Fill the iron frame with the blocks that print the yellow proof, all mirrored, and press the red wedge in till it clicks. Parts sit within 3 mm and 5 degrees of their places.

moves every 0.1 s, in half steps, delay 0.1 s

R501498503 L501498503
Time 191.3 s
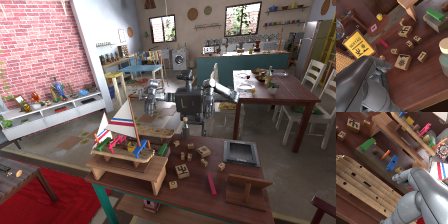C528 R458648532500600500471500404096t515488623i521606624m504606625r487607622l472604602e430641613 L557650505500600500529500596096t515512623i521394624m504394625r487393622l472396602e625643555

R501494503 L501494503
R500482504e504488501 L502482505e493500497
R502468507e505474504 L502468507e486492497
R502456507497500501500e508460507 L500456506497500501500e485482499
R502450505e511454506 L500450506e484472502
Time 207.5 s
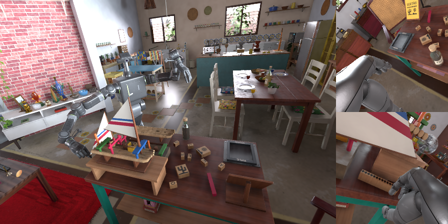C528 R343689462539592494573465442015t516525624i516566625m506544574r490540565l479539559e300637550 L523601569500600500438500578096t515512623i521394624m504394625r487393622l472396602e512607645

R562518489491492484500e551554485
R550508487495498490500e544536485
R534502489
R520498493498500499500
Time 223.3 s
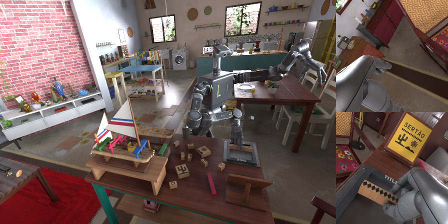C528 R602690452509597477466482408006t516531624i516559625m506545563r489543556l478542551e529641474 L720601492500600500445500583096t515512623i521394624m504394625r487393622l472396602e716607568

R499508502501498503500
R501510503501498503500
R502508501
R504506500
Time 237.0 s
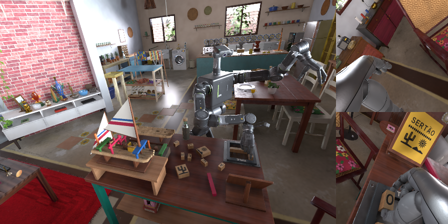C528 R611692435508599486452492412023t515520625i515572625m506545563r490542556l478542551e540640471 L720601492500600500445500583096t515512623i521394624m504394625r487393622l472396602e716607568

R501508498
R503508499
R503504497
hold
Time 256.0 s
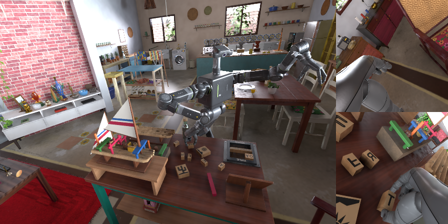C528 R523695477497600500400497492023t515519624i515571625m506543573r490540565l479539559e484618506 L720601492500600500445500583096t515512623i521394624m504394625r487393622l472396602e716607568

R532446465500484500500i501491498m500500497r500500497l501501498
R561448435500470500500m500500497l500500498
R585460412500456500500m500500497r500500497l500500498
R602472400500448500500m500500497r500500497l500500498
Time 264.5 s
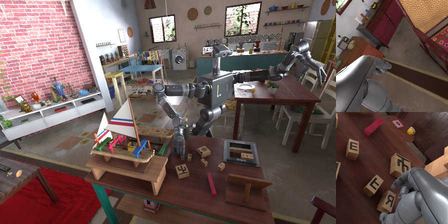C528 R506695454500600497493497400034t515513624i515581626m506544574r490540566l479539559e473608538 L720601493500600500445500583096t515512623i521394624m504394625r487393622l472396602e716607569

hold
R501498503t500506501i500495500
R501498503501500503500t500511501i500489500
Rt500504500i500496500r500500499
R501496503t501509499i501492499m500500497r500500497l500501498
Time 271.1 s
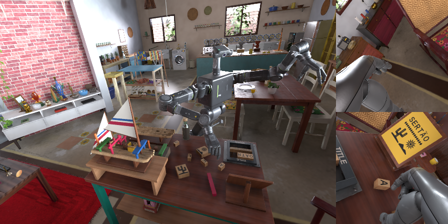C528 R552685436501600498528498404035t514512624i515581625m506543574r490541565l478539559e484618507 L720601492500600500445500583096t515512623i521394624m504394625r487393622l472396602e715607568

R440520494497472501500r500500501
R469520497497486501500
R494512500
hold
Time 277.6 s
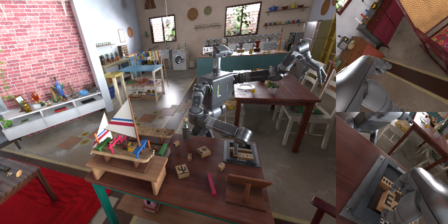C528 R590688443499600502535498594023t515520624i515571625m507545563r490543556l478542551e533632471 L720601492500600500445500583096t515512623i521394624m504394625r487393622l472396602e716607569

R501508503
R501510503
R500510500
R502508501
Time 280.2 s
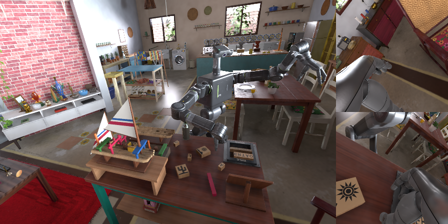C528 R561684456495600504550499586035t515512624i515581626m507544574r490540565l478539558e506627483 L719601492500600500445500583096t515512623i521394624m504394625r487393622l472396602e716607569

R362496571507522505500m500500501
R360500571507522505500
R357502572506524507500
R357504572506524507500
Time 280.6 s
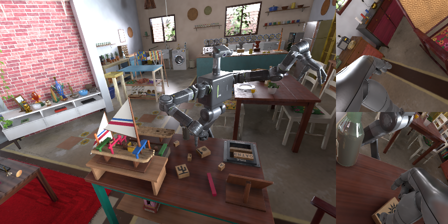C528 R536684468493599508562498579035t515512624i515581626m507544574r490540566l478539559e486620504 L720601492500600500445500583096t515512623i521394624m504394625r487393622l472396602e716607568

R365508568505522504500e457464597
R376512562505520504500e469474582
R397518553505516504500
R433520535503510503500
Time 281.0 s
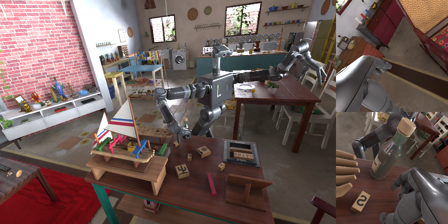C528 R506686483492599513574497567035t515512624i515581626m507544574r490540566l478539559e476612523 L720601493500600500445500584096t515512623i521394624m504394625r487393622l472396602e716607568

R466520517501506503500
R492510505501502503500
hold
R502498501
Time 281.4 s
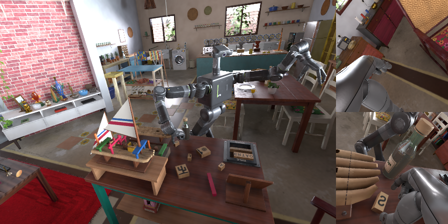C528 R499690487491599515577497564035t515512624i515581626m507544574r490540566l478539559e475610528 L720601493500600500445500583096t515512623i521394624m504394625r487393622l472396602e716607569

hold
hold
R499506504
R495514507
R494520511
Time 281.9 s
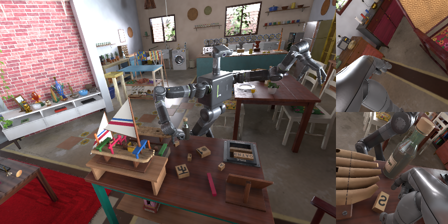C528 R499691487491598515577497564035t515512624i515581626m507544574r490540566l478539559e475610527 L720601493500600500445500583096t515512623i521394624m504394625r487393622l472396602e716607569

R494522511500498500500
R495516509
R498510506
hold
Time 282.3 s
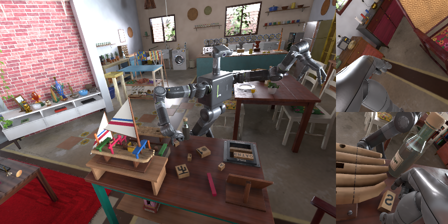C528 R497695488491598515576497564035t515512624i515581626m507544574r490540566l478539559e475610527 L720601493500600500445500583096t515512623i521394624m504394625r487393622l472396602e716607569

hold
hold
Rt500506500i500495500
Rt500511500i500489500
Rt500503500i500497500m500500499r500500499
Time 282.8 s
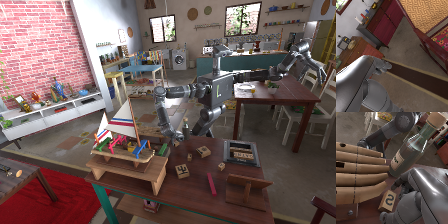C528 R498695489491598515576497564031t515515625i515579626m507544574r490540566l478539559e475610527 L720601493500600500445500583096t515512623i521394624m504394625r487393622l472396602e716607569

Rt501508499i501492499m500500497r500500497l501500498
Rt501500500i500497500m499500500r500501500l500500501
R502496501t501505499i501492499m500499500r500500499l501500500
R505486498t500507499i501490498m500500497r500500497l500500498
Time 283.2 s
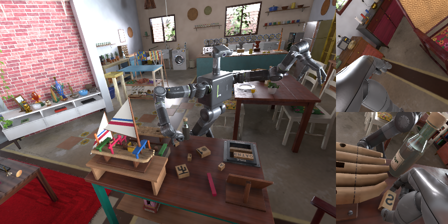C528 R498695489491598515576497564024t515520624i515573626m506544573r490540565l479539559e475610527 L720601493500600500445500583096t515512623i521394624m504394625r487393622l472396602e716607569

R509476493i501491498m500500497r500500497
R514472490t500509498m500500497r500500497l501500497
R521472489m500500497r500500497l501501498
R546470479m500500497l501501498
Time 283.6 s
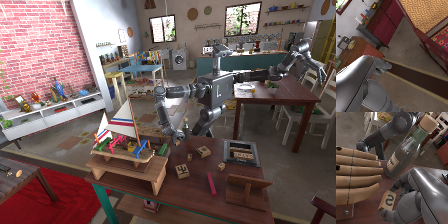C528 R499691487491598515576497564022t515520624i516571625m506543570r490540562l479539556e475610527 L720601493500600500445500583096t515512623i521394624m504394625r487393622l472396602e716607569

R578470463500502500500m500500497r500500497l500500498
R610472448500506500500i500492499m500500497r500501497l500500498
R627476437500514500500
R632482435502538501500m500500497r500501498l500501498
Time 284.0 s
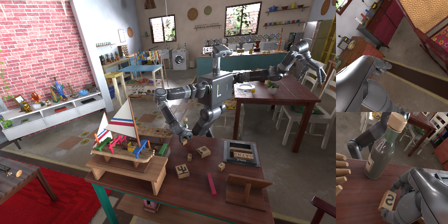C528 R515686479491598515578498562022t515520624i515572625m506544566r490541558l479540553e477612521 L720601493500600500445500583096t515512623i521394624m504394625r487393622l472396602e716607569

R623486440504562501500
R610490448504582501500
R597492453504590501500t500508499i501491498m500501499r499501499l500501499
R585494457503596499500
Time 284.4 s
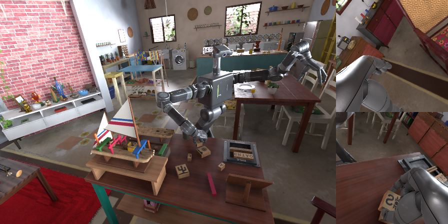C528 R537684468496598520595498532022t515521624i514572626m506544564r491541557l479541552e481616511 L720601492500600500445500583096t515512623i521394624m504394625r487393622l472396602e716607569

R579494462503598499500
R571496465503598499500e491494518
R566498467503594499500e496488511
R553498473501580496500e501480503
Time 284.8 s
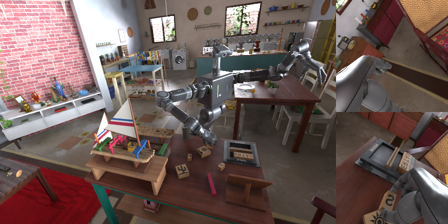C528 R555683459511597521592499461023t515520624i514571625m506545563r490542556l478542551e480615513 L720601492500600500445500583096t515512623i521394624m504394625r487393622l472396602e716607569

R544498480501566496500e504476495
R535498486501556498500
R535496488501552498500
R533498487501552498500
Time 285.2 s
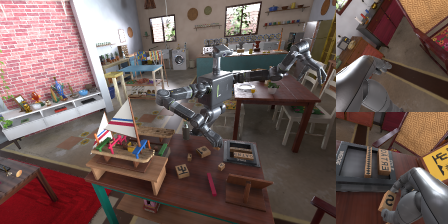C528 R564683454520597515566498425023t515520624i514571625m506545563r490542556l478542551e481612512 L720601492500600500445500584096t515512623i521394624m504394625r487393622l472396602e716607568

R533498487501552496500
R533498487501554496500
R535498486501558498500
R542498484499570497500
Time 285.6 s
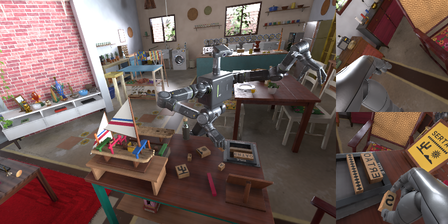C528 R571684451526596509536498407023t515520624i514571625m506545563r490542556l478542551e483614508 L720601492500600500445500583096t515512623i521394624m504394625r487393622l472396602e716607568

R550498481499580497500
R551498479498582495500
R546500481498574495500
R530504488499554497500
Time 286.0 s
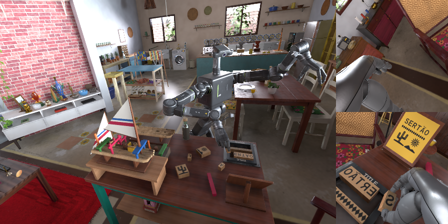C528 R580684447530595493485498401023t515520624i514571625m506545563r490542556l478542551e492625496 L720601492500600500445500583096t515512623i521394624m504394625r487393622l472396602e716607568

R519506496500534500500
R506504500500516500500
hold
hold
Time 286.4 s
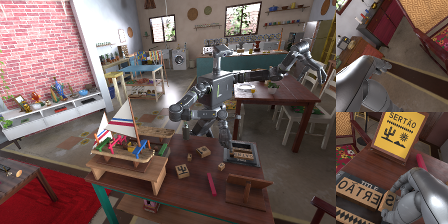C528 R584685445528595487465498406023t515520624i514571625m506545563r490542556l478542551e501633488 L720601492500600500445500583096t515512623i521394624m504394625r487393622l472396602e716607569

hold
hold
hold
R501498503
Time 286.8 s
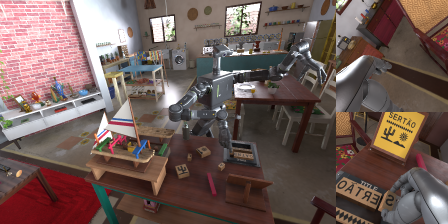C528 R583685445528595487465498406023t515520624i514571625m506545563r490542556l478542551e501633488 L720601492500600500445500583096t515512623i521394624m504394625r487393622l472396602e716607569

R501502503
R501508503
R501510503500498500500
R501510503
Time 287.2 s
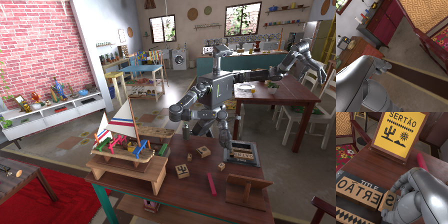C528 R584686445528595487465498406023t515520624i514571625m506545563r490542556l478542551e501633488 L720601492500600500445500583096t515512623i521394624m504394625r487393622l472396602e716607569

R501510503
R504510501t499509499i502492499r500501499
R506506500
R509504499499498502500
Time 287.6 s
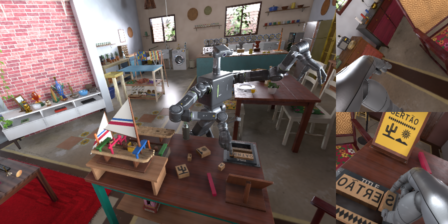C528 R584689445529595487466498406023t514520624i515571625m506545563r490542556l478542551e501634488 L720601492500600500445500583096t515512623i521394624m504394625r487393622l472396602e716607568

R508504501500498504500
R506508500502500507500
R504510500503500510500
R504510500504500512500
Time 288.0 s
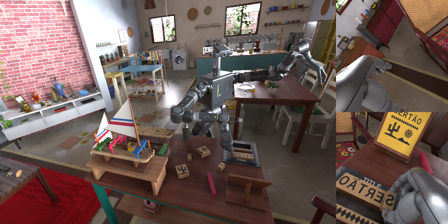C528 R585690444525596488466497406023t513520624i515571626m506545563r490543556l478542551e503636487 L720601492500600500445500583096t515512623i521394624m504394625r487393622l472396602e716607568

R503508499506500513500t502509499
R503508499504500512500
R501508498503500510500
R502508501
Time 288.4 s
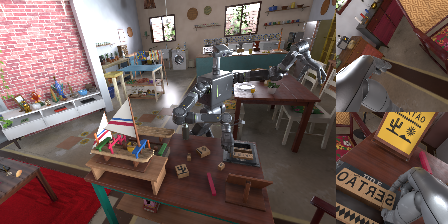C528 R585693444517598491467498406023t514520624i515571626m506545563r490543556l478542551e507638485 L720601492500600500445500583096t515512623i521394624m504394625r487393622l472396602e716607568

R500506500501500503500
hold
hold
hold
hold
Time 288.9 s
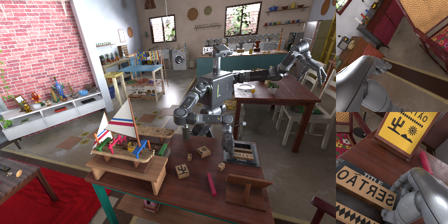C528 R585694443516598492467498406023t515520624i515571626m506545563r490543556l478542551e508639484 L720601493500600500445500583096t515512623i521394624m504394625r487393622l472396602e716607568

Rt500507499i500494499
R499498502t500503500i500498500
R497494501t500499500i500501500
R496488499t500499500
R497478497t500498500i500502500
R498470499t500498500i500503500
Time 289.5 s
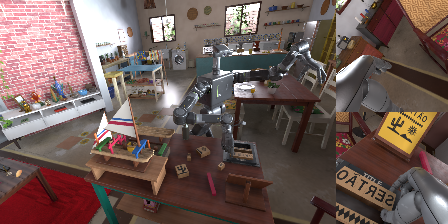C528 R585693443516598492467498406025t515518625i515572626m506545563r490543556l478542551e508638484 L720601492500600500445500583096t515512623i521394624m504394625r487393622l472396602e716607568

R499468502t500496500i500506500m500500501r500500501l500500501
R496468505500494500500t500491500i500511500m500499505r500500503l500498504
R482472508500472500500t500487500i500515500m500500506r500497505l500499503
R463476514499444502500t500484500i500517500m500500506r500498506l501498505
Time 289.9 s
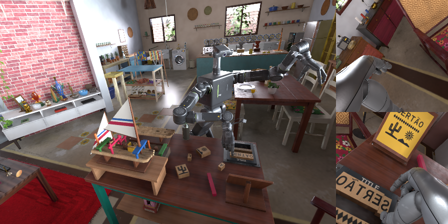C528 R585688443516598492468498405033t514514625i515578626m506544565r490542557l478541552e507636484 L720601492500600500445500583096t515512623i521394624m504394625r487393622l472396602e716607569

R447484522499420502500t501486500i500514500m500500506r500499503l500500503
R439488526501406503500m500499505r500500502l500500503
R443492525502412501500r500500502l500500502
R452494520500424500500
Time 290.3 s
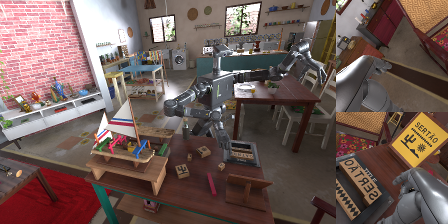C528 R576685446515599501515498401059t515496625i515597626m506544573r490541562l478540557e491624497 L720601492500600500445500584096t515512623i521394624m504394625r487393622l472396602e716607569

R461496517500434500500r500500502l501500501
R462496516498438499500t500501500r500500502l501500501e477476538
R463498514498440499500r500500502
R465498514498442499500
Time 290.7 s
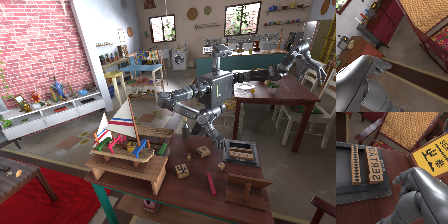C528 R567684450513599508560499420060t515495625i515597626m506543574r490540564l478540558e483615508 L720601492500600500445500583096t515512623i521394624m504394625r487393622l472396602e716607569

R463498518499438502500l500499501
R462500520499434502500
R460500521497430501500
R455502522498422499500
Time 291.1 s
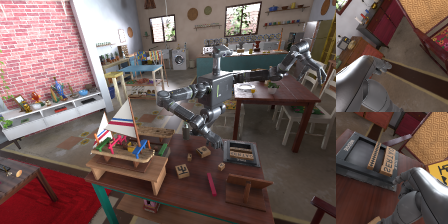C528 R559684453508599512587499450059t516496625i515597626m506543574r490540566l479539560e482614510 L720601492500600500445500583096t515512623i521394624m504394625r487393622l472396602e715607568

R450504526498412499500
R445508526498406499500
R448512525497412501500
R460516521499430502500
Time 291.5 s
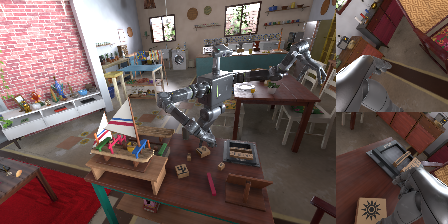C528 R548686457502599513600498505059t516496625i515597626m506543574r490540566l478539560e483616508 L720601492500600500445500583096t515512623i521394624m504394625r487393622l472396602e716607568

R475520514499456502500
R488518508500478500500
hold
hold
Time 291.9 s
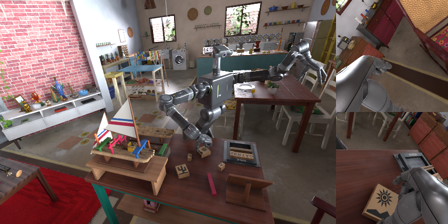C528 R542689460498599512592498538059t515496625i515597626m506543574r490540566l478539560e485619504 L720601492500600500445500583096t515512623i521394624m504394625r487393622l472396602e716607568

hold
R500504504499500502500
R500512504499500504500
R500520504
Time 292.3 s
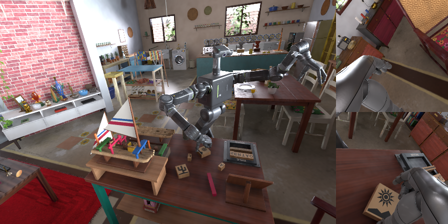C528 R542691460497599512592498539059t516496625i515597626m506543574r490540566l478539560e486619503 L720601492500600500445500583096t515512623i521394624m504394625r487393622l472396602e716607568

R501522503
R499516502
R499510502
hold
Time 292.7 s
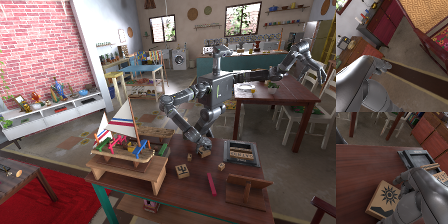C528 R542695460496599512592499539059t516496625i515597626m506543574r490540566l478539560e486620503 L720601492500600500445500583096t515512623i521394624m504394625r487393622l472396602e716607568

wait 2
R503496503t500501500i500499500
R503496503501500498500t500507500i500493500
Rt500510500i500490500
R501498503t499502500i500498500
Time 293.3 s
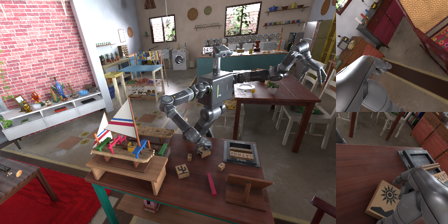C528 R542695460497599512592498539053t516500625i515593626m506543574r490540566l478539560e486620502 L720601492500600500445500583096t515512623i521394624m504394625r487393622l472396602e716607568

Rt499504500i500497500m500500499r500500499l501500499
R501496503t500508500i500493500m500500497r500500497l501500497
R501486503t500511500i500489500
R502474501500502500500m500500497r500500497
R512452496500512500500t500511500i501489500m500500497r500500497l501500497
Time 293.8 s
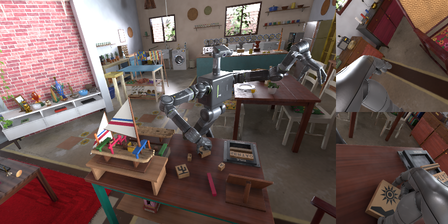C528 R543695460497599512592498539047t515504625i515589626m506543571r490540563l479539557e486620502 L720601492500600500445500583096t515512623i521394624m504394625r487393622l472396602e716607568

R526438488500526500500m500500497
R554442476500552500500m500500497r500500497
R577458465500574500500m500500497r500501497l500500498
R591474464500586500500
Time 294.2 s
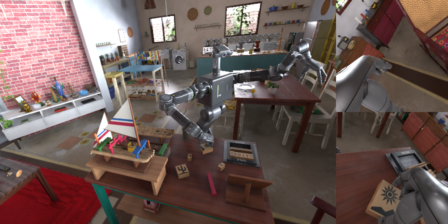C528 R547685457499599513597498522046t515505625i515588626m506543568r490540560l479539555e485618504 L720601492500600500445500583096t515512623i521394624m504394625r487393622l472396602e716607568

R589482468500586500500m500500497r500501498l500501498
R581488477498580499500
R572490485498572499500m500501498r499501498
R565492493498564499500
